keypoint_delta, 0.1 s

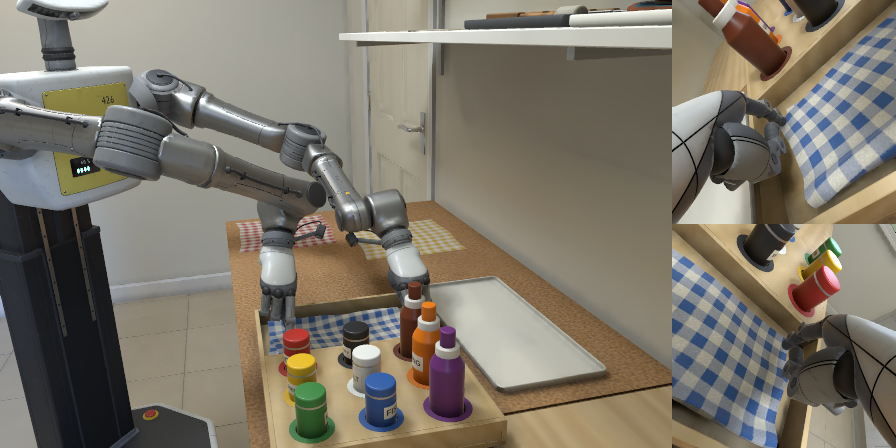R -132 530 993, -19 98 1, 12 3 -99, 0, tips 27 85 102, 31 119 131, 5 44 70, -11 41 63. L 129 553 1041, 16 99 -5, -22 8 97, 0, tips 27 -85 102, 31 -119 131, 6 -43 69, -10 -41 64. Base. Camera 568, -1 32 95, 100 4 0

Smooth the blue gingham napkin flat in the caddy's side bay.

R503504492498501484497498484t500500500i500499501m500500499r500500500 L500502500500500502500500502t500500500i500503501m500500500r500500500 B500500500
